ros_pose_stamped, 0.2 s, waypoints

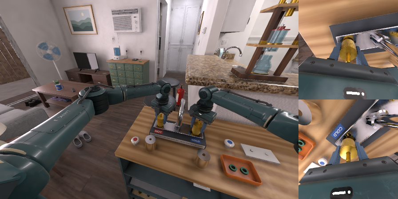R 580 -88 79, 1 0 -100, 51 86 0, 44. L 579 111 78, 0 0 -100, -38 -93 0, 43. Base. Camera 115 28 497, 81 27 -51, 32 -95 0
right_pose: {position: {x: 0.5799, y: -0.0884, z: 0.0791}, orientation: {x: 0.263, y: 0.965, z: 0.001, w: 0.003}}
right_gripper: {position: 0.0440}
left_pose: {position: {x: 0.5792, y: 0.1108, z: 0.0784}, orientation: {x: 0.981, y: -0.192, z: 0.001, w: 0.002}}
left_gripper: {position: 0.0427}
base: {forward: 0.0000, left: 0.0000, turn_left: 0.000}

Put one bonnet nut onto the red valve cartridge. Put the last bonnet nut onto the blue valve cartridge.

right_pose: {position: {x: 0.5804, y: -0.0884, z: 0.0771}, orientation: {x: 0.511, y: 0.860, z: 0.006, w: -0.004}}
right_gripper: {position: 0.0340}
left_pose: {position: {x: 0.5779, y: 0.1114, z: 0.0764}, orientation: {x: 0.894, y: -0.448, z: 0.001, w: 0.002}}
left_gripper: {position: 0.0327}
base: {forward: 0.0000, left: -0.0001, turn_left: 0.000}
